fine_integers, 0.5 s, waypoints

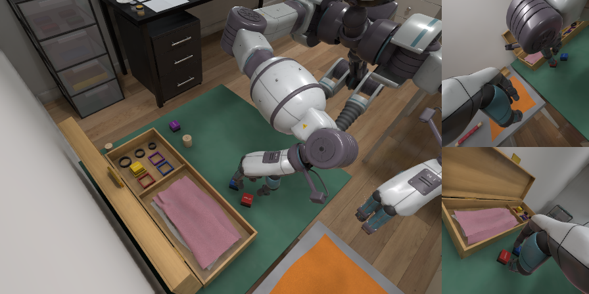R 828 146 67, 5 -10 -99, 47 -87 11, 20, tips 22 30 154, 23 86 155, 9 55 93. L 715 400 154, -1 0 -100, -98 21 1, 26, tips 21 -35 153, 30 -81 155, 6 -82 155. Base. Camera 1132 334 675, -43 -45 -78, -74 68 2
82817,14587,6696,29423,7430,367,1967,2153,3001,15351,2285,8551,15456,883,5465,9285,71512,39998,15355,19726,-24396,-80,2642,2122,-3463,15309,2974,-8113,15491,577,-8178,15469,0,0,0

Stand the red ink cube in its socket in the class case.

83783,15069,4815,29426,7457,354,2520,2153,2601,15351,2185,8951,15456,881,5472,9304,71501,40019,15352,19727,-24395,-70,2716,2131,-3476,15332,2994,-8171,15486,575,-8181,15465,34,29,-2
